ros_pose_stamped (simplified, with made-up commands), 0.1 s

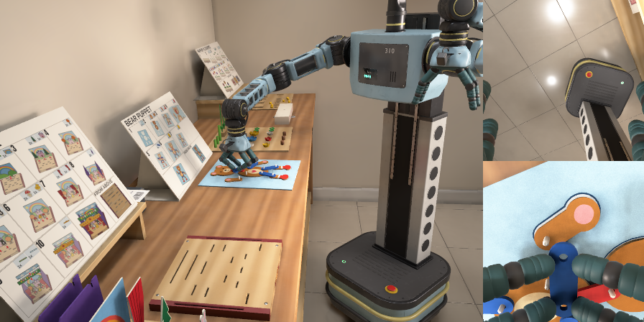R 607 -197 806, 0 0 -100, 36 -93 0, 11, tips 19 -13 109, 19 13 109, -19 13 109, -19 -13 109. L 342 356 1086, 0 0 -100, 24 -97 0, 112, tips 19 66 131, 19 -66 131, -19 -66 131, -19 66 131. Base. Camera 1311 865 1343, -52 -77 -37, -81 58 -7
right_pose: {position: {x: 0.6067, y: -0.1973, z: 0.8064}, orientation: {x: 0.983, y: 0.182, z: -0.001, w: 0.001}}
right_gripper: {position: 0.0105}
right_thumb: {thumb_x: 0.0186, thumb_y: -0.0132, thumb_z: 0.1090}
right_index: {index_x: 0.0186, index_y: 0.0135, index_z: 0.1087}
right_middle: {middle_x: -0.0186, middle_y: 0.0134, middle_z: 0.1086}
right_ring: {ring_x: -0.0186, ring_y: -0.0133, ring_z: 0.1086}
left_pose: {position: {x: 0.3423, y: 0.3561, z: 1.0857}, orientation: {x: 0.992, y: 0.123, z: 0.002, w: 0.001}}
left_gripper: {position: 0.1117}
left_thumb: {thumb_x: 0.0185, thumb_y: 0.0661, thumb_z: 0.1310}
left_index: {index_x: 0.0186, index_y: -0.0661, index_z: 0.1311}
left_middle: {middle_x: -0.0186, middle_y: -0.0661, middle_z: 0.1311}
left_ring: {ring_x: -0.0186, ring_y: 0.0661, ring_z: 0.1310}
base: {forward: 0.0000, left: 0.0000, turn_left: 0.000}

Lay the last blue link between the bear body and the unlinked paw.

right_pose: {position: {x: 0.6074, y: -0.1894, z: 0.8043}, orientation: {x: 0.983, y: 0.184, z: 0.001, w: 0.001}}
right_gripper: {position: 0.0075}
right_thumb: {thumb_x: 0.0186, thumb_y: -0.0122, thumb_z: 0.1086}
right_index: {index_x: 0.0186, index_y: 0.0115, index_z: 0.1076}
right_middle: {middle_x: -0.0186, middle_y: 0.0104, middle_z: 0.1067}
right_ring: {ring_x: -0.0186, ring_y: -0.0094, ring_z: 0.1064}
left_pose: {position: {x: 0.3424, y: 0.3560, z: 1.0857}, orientation: {x: 0.992, y: 0.123, z: 0.002, w: 0.001}}
